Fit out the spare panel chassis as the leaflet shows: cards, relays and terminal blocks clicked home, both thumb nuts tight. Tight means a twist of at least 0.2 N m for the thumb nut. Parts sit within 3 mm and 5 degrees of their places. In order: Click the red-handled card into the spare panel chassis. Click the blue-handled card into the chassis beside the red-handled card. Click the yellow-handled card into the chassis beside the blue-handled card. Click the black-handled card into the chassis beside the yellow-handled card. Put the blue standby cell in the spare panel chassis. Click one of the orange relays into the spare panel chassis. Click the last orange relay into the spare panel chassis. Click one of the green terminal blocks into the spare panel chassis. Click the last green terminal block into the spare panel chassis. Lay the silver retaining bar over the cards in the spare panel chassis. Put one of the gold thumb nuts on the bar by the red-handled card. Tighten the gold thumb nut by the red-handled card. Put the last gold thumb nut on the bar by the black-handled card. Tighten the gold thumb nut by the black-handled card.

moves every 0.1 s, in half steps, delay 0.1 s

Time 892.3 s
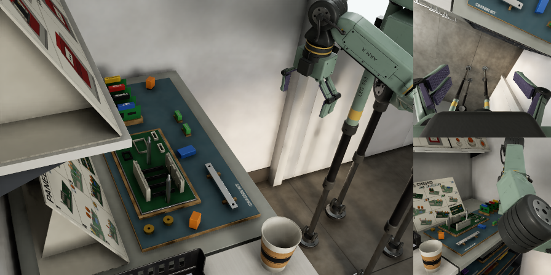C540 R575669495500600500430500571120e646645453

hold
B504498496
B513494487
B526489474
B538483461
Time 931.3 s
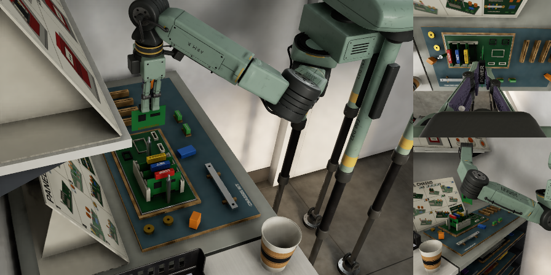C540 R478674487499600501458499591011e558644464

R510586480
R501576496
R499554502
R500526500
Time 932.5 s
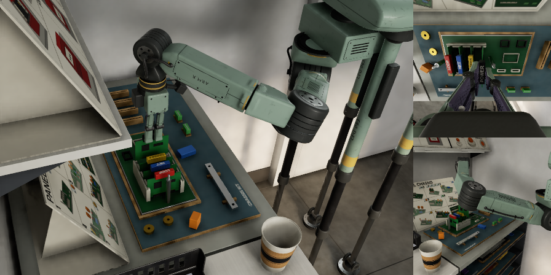C540 R480692482500600500459500591011e564653458

R501528502
R500530500
R500532500
R500534500
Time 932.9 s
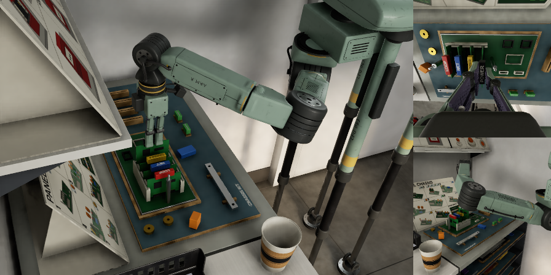C540 R480697482501600497458504591011e564654458

R500534500
R500528500
R500524500
R500522500
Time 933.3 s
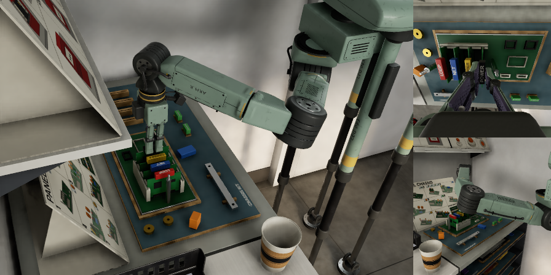C540 R480702483501600496458504591011e564657457

R500522500
R500524500
R500520500
hold
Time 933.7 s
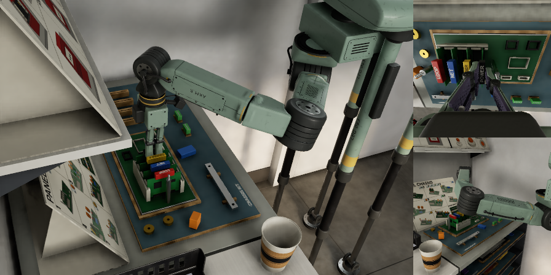C540 R480705483501600496459504591011e564658457

hold
R500506500
R500496500
hold
R500494500
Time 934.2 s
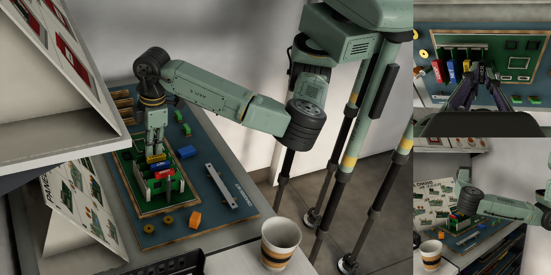C540 R480705483501600497459503591011e564658457

hold
hold
R500498500500500500514
R500500500500500500507
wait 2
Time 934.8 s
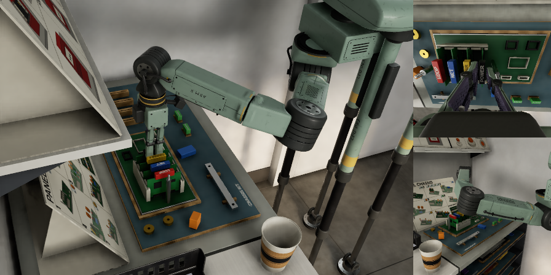C540 R480705483501600497459503591018e565658457

hold
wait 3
R500482500
R500462500
R503440503
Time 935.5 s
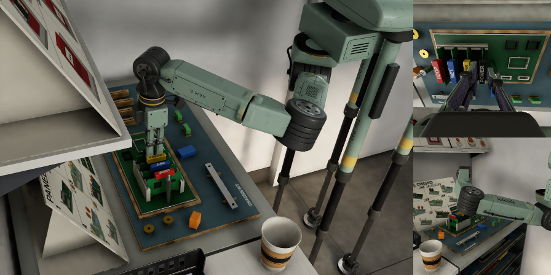C540 R480704483501600497459503591018e564658457

R513430512501498498529
R536430537500494500500
R560448562502488501500
R575488576504484501500
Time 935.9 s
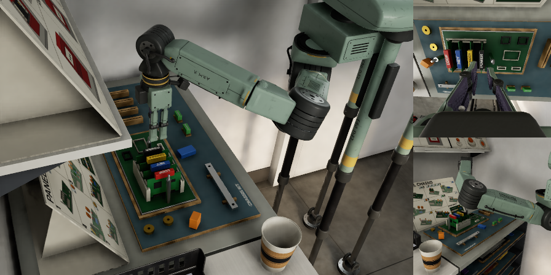C540 R484690486501600497457503590023e566651459

R578532579506484502500
R563578565506486502500e541524486
R545602547504490499500
R527608530
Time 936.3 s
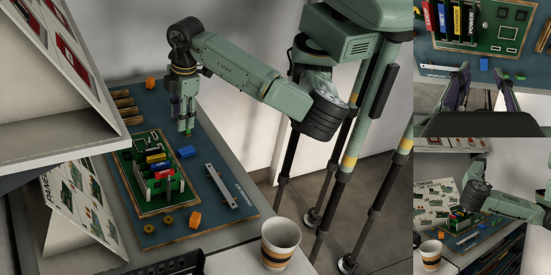C540 R498694501499600499447501585047e575651457

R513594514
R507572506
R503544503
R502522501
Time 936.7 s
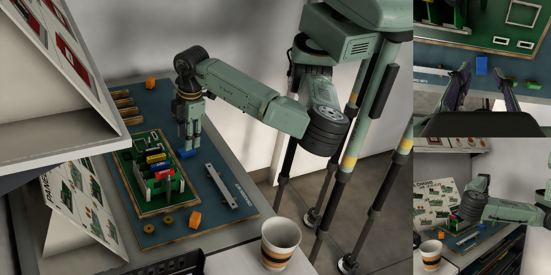C540 R502714505500600500446500584047e577660454

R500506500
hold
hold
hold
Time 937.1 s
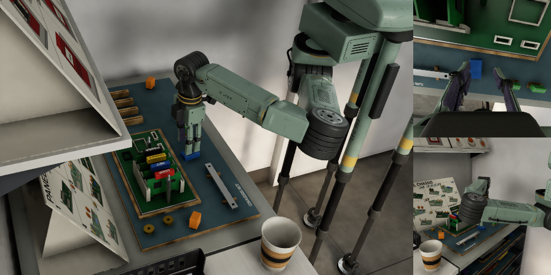C540 R503717505500600500446500584047e577661454

hold
hold
R508498494
R514494487500502500500
R518498486
